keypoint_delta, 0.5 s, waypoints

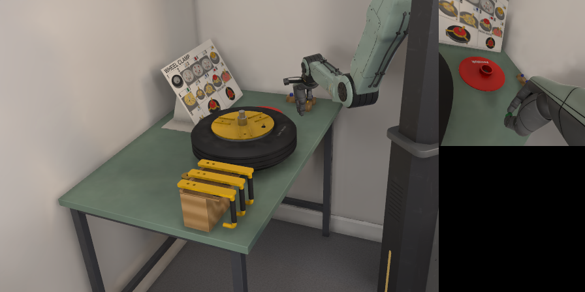R 256 832 1798, 0 100 1, -6 -1 100, 0, tips 20 43 148, 22 70 150, 8 54 76, -13 51 67. Base. Camera 1647, -4 47 88, 100 8 0

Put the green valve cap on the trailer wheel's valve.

R458410438503499497498499496t503510497i501491497m500499501r500500500 B500500500
